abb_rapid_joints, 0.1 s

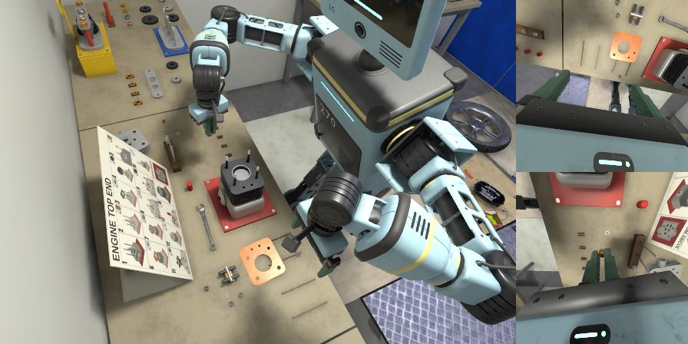R joints 112 40 -89 107 -87 92 -39, 463 -174 178, 0 0 -100, 96 27 0, 10. L joints 134 66 -94 116 -72 102 -128, 397 330 289, 0 0 -100, 0 -100 0, 110. Torso joints 466. Base. Camera 653 505 920, -30 -51 -81, -91 39 8
T_ROB_R: MoveAbsJ [112.1,40.2,-88.9,106.9,-86.6,92.5,-38.6], vmax, fine, tool0;
T_ROB_R: g_MoveTo 9.9;
T_ROB_L: MoveAbsJ [134.2,66.4,-94.2,116.3,-72.4,102.4,-128.3], vmax, fine, tool0;
T_ROB_L: g_MoveTo 110.0;
Set_torso [466.3];
Set_base [0.0,0.0,0.0];

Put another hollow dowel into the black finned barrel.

T_ROB_R: MoveAbsJ [114.6,30.9,-87.1,103.0,-83.7,94.5,-33.0], vmax, fine, tool0;
T_ROB_R: g_MoveTo 0.0;
T_ROB_L: MoveAbsJ [134.1,66.4,-94.3,116.3,-72.4,102.3,-128.3], vmax, fine, tool0;
